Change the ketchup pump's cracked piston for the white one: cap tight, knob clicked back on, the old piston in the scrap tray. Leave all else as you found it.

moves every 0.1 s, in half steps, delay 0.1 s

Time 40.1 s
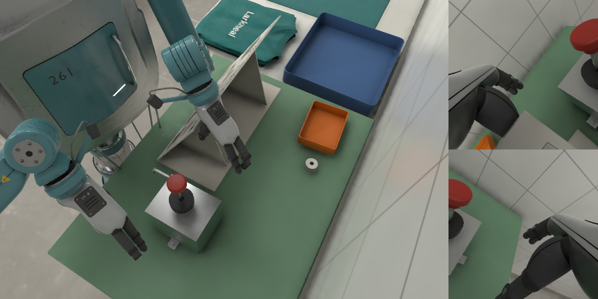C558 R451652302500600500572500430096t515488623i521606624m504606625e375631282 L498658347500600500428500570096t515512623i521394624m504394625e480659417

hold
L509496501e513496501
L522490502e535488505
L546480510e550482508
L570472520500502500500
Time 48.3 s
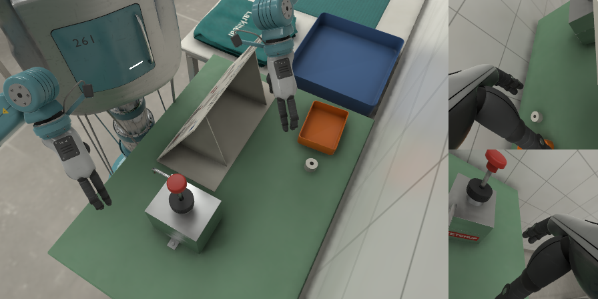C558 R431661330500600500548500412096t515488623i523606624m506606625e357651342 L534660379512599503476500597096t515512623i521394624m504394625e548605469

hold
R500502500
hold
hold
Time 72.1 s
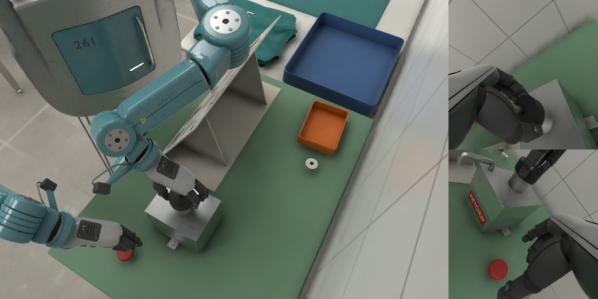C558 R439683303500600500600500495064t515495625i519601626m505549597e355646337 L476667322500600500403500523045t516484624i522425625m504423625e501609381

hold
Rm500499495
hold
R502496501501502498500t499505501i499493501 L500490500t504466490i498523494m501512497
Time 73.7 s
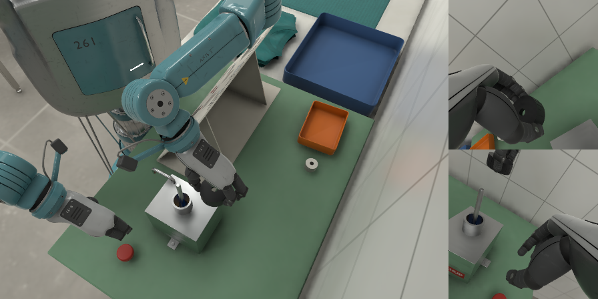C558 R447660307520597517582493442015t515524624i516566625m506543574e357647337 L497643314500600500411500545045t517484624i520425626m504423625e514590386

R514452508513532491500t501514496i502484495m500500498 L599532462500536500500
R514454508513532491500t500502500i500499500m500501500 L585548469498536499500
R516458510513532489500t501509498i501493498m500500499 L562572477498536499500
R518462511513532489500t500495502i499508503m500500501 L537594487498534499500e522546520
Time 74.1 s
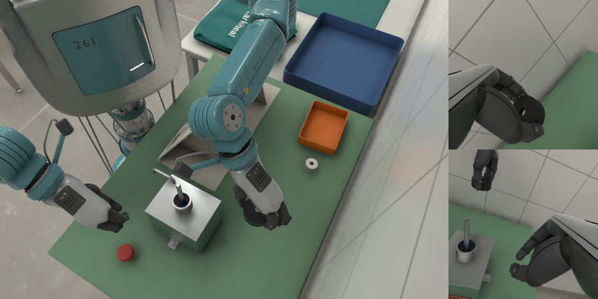C558 R451650309531593521565495424002t515533623i516558624m506544573e362647337 L516651307500600500425500567045t517484624i520425626m504423625e523595392

R522468512513532491500t500502500i500498500 L516608494498532499500t501468492e512552511
R530474518512528493500t499496502i499506502 L502614499498532499500e504556507
R547482527507520496500 L500616500500532500500
R563492535502510499500 L500616500499530502500
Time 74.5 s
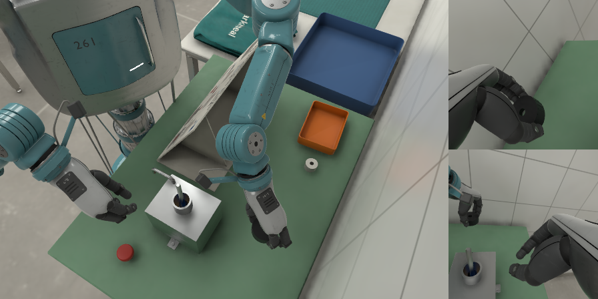C558 R456643312541589521547499412005t515532624i516561625m506543574e369648337 L520674306501600500443500582045t516484624i520425626m504423625e525606395

R576508543t500499500 L498616501499530502500t501470492i500520495
R570516539 L498604501498526499500
R553514528 L496582501498520499500
R529508516501500498500 L498558499498512499500
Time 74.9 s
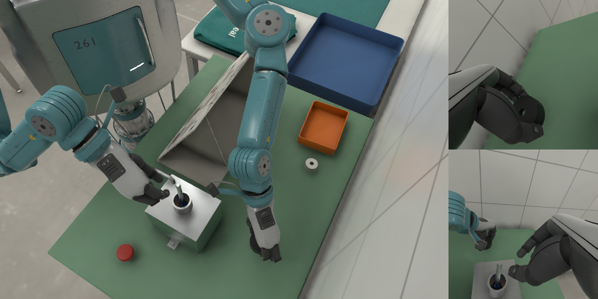C558 R471645320541589520545500411008t515530624i515563626m506543574e382648339 L520696306501600500461500592045t516484624i521425625m504423625e522619396

R513504507 L498538499499506502500e483516493
R501502502 L500522500t500484497i499510498m500505499
L501510498t501500500i500500501m500501500
Lt500501500i500499500m500499500
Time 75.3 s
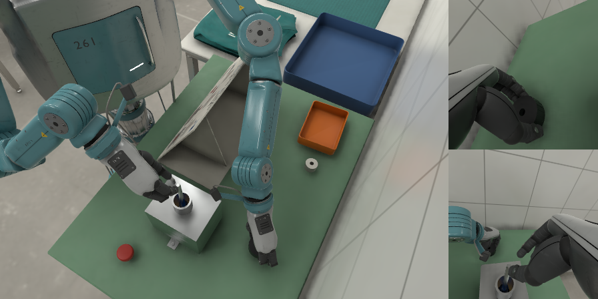C558 R473646322542588521545500411008t515530624i515563626m506543574e384649340 L520703306500600500465500594046t516485624i521425625m504423625e519623395

R500500500 Lt500501500i500498500m500498500
L499496502t500501500i500498500m500497500
L499484502t500502500i500497500m500497500
L500464500t500508500i500492500m500492500
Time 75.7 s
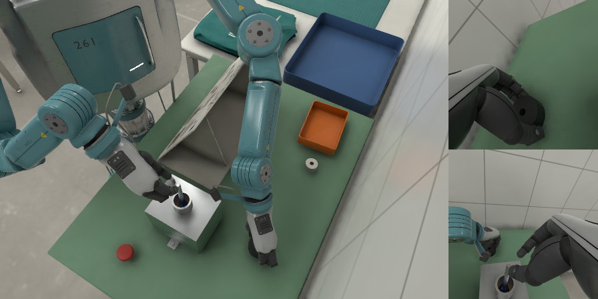C558 R473646322542588521545500411008t515530624i515563626m506543574e384649340 L520703306500600500465500594051t516487624i521422626m504420625e519624395

L499444498t499509500i500490500m500490500
L500440500t499506500m500493500
L500452500
L502474501
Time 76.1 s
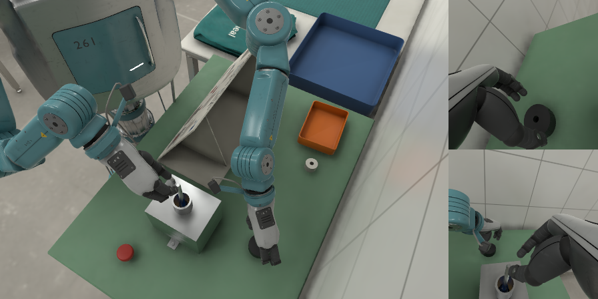C558 R473646322542588521545500411008t515530624i515563626m506543574e384649340 L520692306500600499465500594068t515495624i521412626m504411625e523618396

L500490500
hold
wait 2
L500500500i500499500m500501500
Lt500504500i498495500m500513496
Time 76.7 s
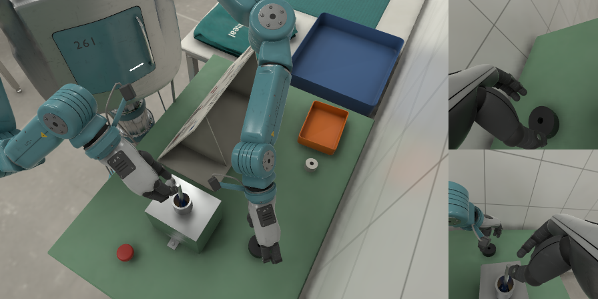C558 R473646322542588521545500411008t515530624i515563626m506543574e384649340 L520690306500600500465500594069t515495624i521412626m504411625e524616397

Lt500510500i496489499m501534481
Lt500514499i495485498m502540463
Lt500513499i496488498m502529458
Lm501513471
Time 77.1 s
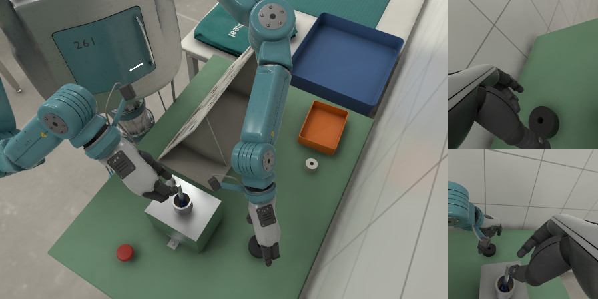C558 R473646322542588521545500411008t515530624i515563626m506543574e384649340 L520690306500600500465500594068t515507624i517398625m505449599e524616397

hold
Lm500502493
hold
R504504501
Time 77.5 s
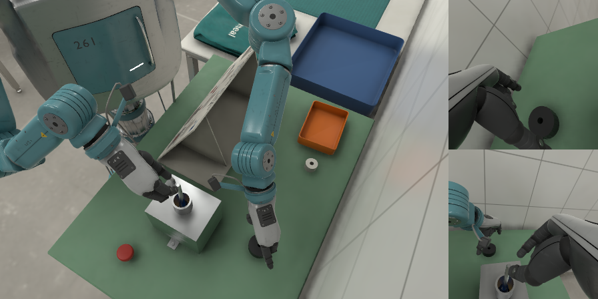C558 R473646322542588521545500411008t515530624i515563626m506543574e384649340 L520690306500600500465500594071t515512623i516395624m506456576e524616397

R507512504
R511522507
R511534507
R509536506e492510508
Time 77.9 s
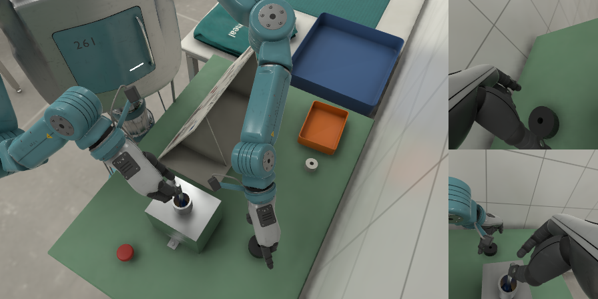C558 R475649323542588521545500411008t515530624i515563626m506543574e384650341 L520690306500600500465500594071t515512623i516395624m506457574e524616397

R503530503
R500520500
hold
hold
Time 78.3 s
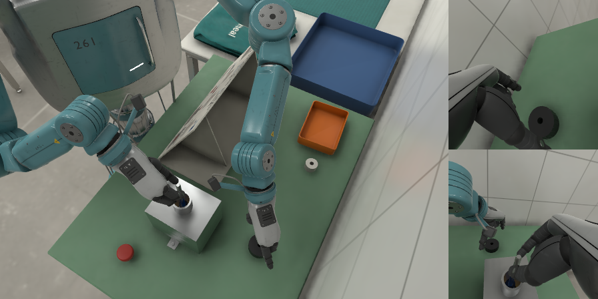C558 R475654323542588521545500411008t515530624i515563626m506543574e383652343 L520690306500600500465500594071t515512623i516395624m506457574e524616397

hold
Rt500506500i500494500
hold
Ri501494500
Rt500505500i501493500
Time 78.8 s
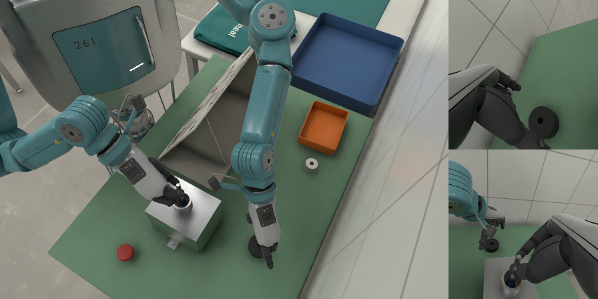C558 R475654323542588521545500411001t515535625i516559626m506543574e383652343 L520690306500600500465500594071t515512623i516395624m506457574e524616397

Rt500502499i500496499
Rt500507498i501492497m500500499
Rt501511496i502487494m500500497
Rt502515495i503488494
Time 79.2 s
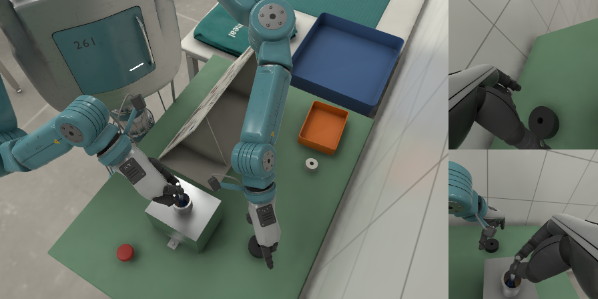C558 R475654323542588521545500411000t515535625i516556627m506543574e383652343 L520690306500600500465500594071t515512623i516395624m506457574e524616397

Rt502516495i503487495m500500497 L500494500499502502500t500490501i499505501
Ri502486495m500500497 L500482500499506504500t500484502i499511502
Rt501514496m500500497 L502464501499512510500t500484501i500511501
Ri502484494m500500497 L504444501497520518500t500487500i500513500
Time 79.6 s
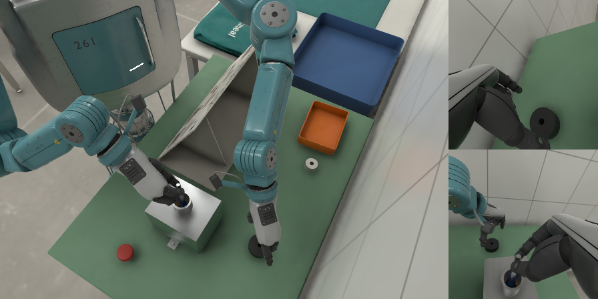C558 R475654323542588521545500411000t515537624i516557626m506544570e383652343 L520687306498600499467500595056t515501624i515402625m506457574e525616397

L504430501496524524500t500489500i500511500
Rt503513495m500500497 L504422499495526526500t500494500i500511500
L501422498497528526500t500493500i500511500
Rm500500497 L495430503497530526500t500496500i500504500
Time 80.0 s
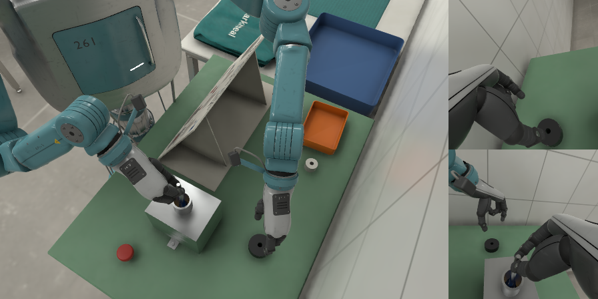C558 R476654323542588521545500411000t515537624i518557626m506544566e383652343 L520672306481598498484499599037t515489625i515417626m506457574e531611402

L486442507497530526500i500504500e502494501
L474454512500528525500t500498500i500502500
Rt503513496m500501498 L456466517502526525500t500499500i500504500
L436484524504526526500t501494499i501508499m500500498
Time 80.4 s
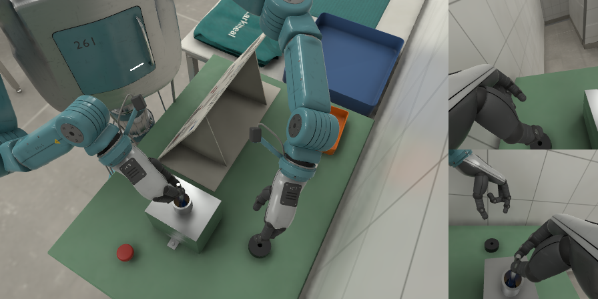C558 R476654323542588521545500411000t515537624i518557626m506544564e383652343 L515660308464593503505499600031t515485624i515422626m506457574e531610402

R500494500 L422496529506528526500t500499500i500502500m500499500
R500482500 L413502533508528525500i500498500
R500466500 L410506534508528525500m500500501
R500452500e516474479 L413506533506528524500
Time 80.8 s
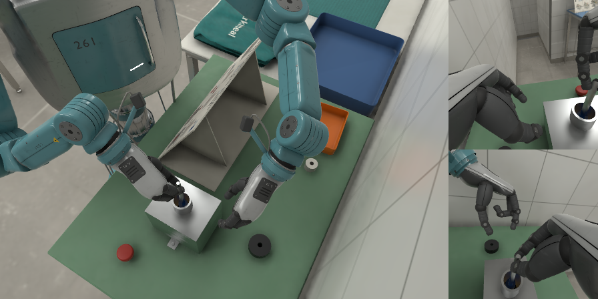C558 R476652323542588521545500411000t515537624i518556626m506545563e383651342 L498659314449585515525498597028t515483624i515424625m506456574e530614402

R500442500e513460466 L426506528505524522500
R500440500e511456466 L447504521504516516500
R500448500e513464474 L470504513504508509500
R500460500 L486500505501504504500
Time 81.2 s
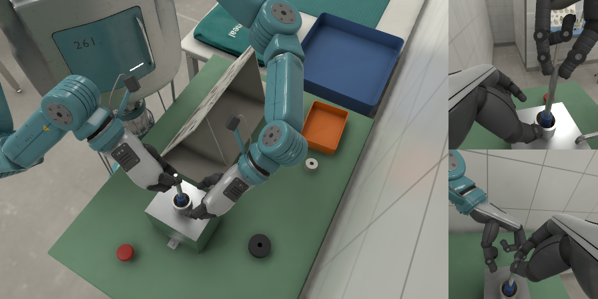C558 R476640323542588521545499411000t515537624i518556626m506545563e386645337 L484660320441577525539500592029t515484624i515423625m506457574e527619400

R500474500
Rt504514495
R500496500
hold
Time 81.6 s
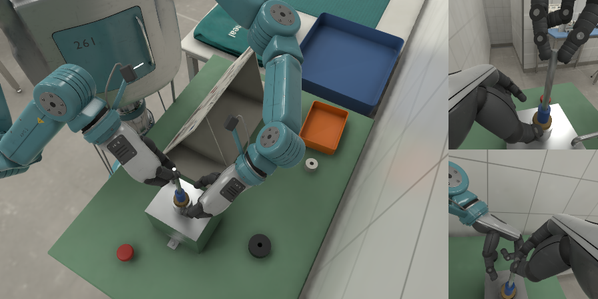C558 R476636323542588521545500411000t516537624i518556626m506545563e388641335 L483660320441576526540500592029t515484624i515423625m506457574e526620400

hold
R500492500
R500484500e499484487
hold
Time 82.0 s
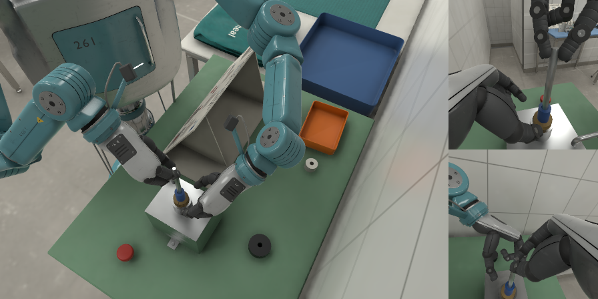C558 R476635323542588521545500411000t516537624i518556626m506545563e388641335 L483660320441576526540500592029t515484624i515423625m506457574e526620400

hold
hold
R500498500 L495508503t500499500
L486518507t500498500i500501500
